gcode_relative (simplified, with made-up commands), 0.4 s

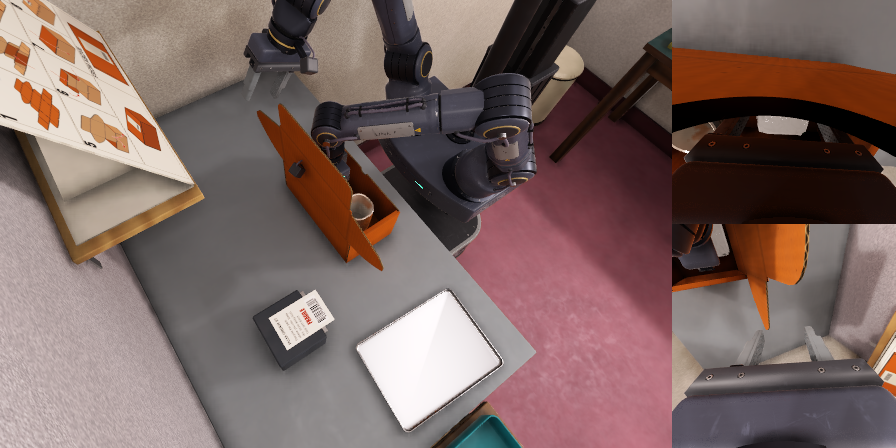R 542 -155 1089, 42 -13 -90, 91 1 42, 58. L 472 -14 862, 0 0 -100, 1 -100 0, 94. Base. Camera 779 392 1685, -29 -33 -90, -82 57 5

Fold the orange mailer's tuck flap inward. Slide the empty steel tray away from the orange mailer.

T1 G91 G1 X0.1 Y-0.4 Z-0.1
T2 G91 G1 X-2.3 Y23.1 Z81.3 A-0.1 B-1.1 C0.1 S93.8
